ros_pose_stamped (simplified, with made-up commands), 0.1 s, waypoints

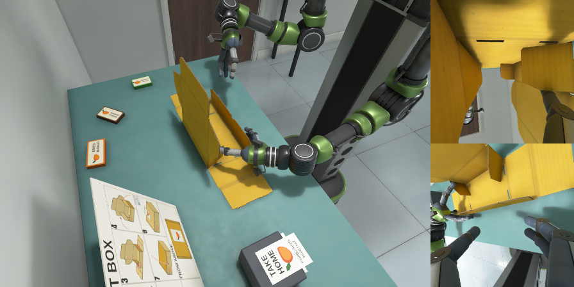R 396 -174 139, 27 48 -83, -7 -85 -52, 75, tips 0 -47 145, 12 45 147, -12 46 147. L 491 64 65, 25 -91 -35, 97 20 16, 126, tips 0 75 145, 12 -74 147, -12 -73 146. Base. Camera 771 521 714, -27 -56 -78, -91 41 2
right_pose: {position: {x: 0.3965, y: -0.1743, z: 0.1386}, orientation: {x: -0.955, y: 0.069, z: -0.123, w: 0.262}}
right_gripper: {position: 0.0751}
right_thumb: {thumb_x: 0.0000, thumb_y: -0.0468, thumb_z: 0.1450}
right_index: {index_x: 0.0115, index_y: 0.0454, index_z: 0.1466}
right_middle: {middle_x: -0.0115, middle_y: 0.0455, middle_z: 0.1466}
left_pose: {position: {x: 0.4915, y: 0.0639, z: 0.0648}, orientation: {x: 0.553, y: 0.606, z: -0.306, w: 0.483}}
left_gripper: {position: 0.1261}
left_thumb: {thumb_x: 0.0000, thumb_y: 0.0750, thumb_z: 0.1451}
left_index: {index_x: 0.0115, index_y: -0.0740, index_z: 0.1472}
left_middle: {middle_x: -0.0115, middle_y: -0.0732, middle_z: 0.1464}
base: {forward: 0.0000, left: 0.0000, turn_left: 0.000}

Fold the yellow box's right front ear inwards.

right_pose: {position: {x: 0.3940, y: -0.1771, z: 0.1020}, orientation: {x: -0.912, y: 0.066, z: -0.097, w: 0.394}}
right_gripper: {position: 0.0750}
right_thumb: {thumb_x: 0.0000, thumb_y: -0.0468, thumb_z: 0.1451}
right_index: {index_x: 0.0115, index_y: 0.0453, index_z: 0.1460}
right_middle: {middle_x: -0.0115, middle_y: 0.0454, middle_z: 0.1467}
left_pose: {position: {x: 0.4893, y: 0.0639, z: 0.0515}, orientation: {x: 0.541, y: 0.618, z: -0.325, w: 0.469}}
left_gripper: {position: 0.1167}
left_thumb: {thumb_x: 0.0000, thumb_y: 0.0693, thumb_z: 0.1474}
left_index: {index_x: 0.0115, index_y: -0.0735, index_z: 0.1475}
left_middle: {middle_x: -0.0115, middle_y: -0.0733, middle_z: 0.1463}
base: {forward: -0.0003, left: 0.0005, turn_left: 0.000}
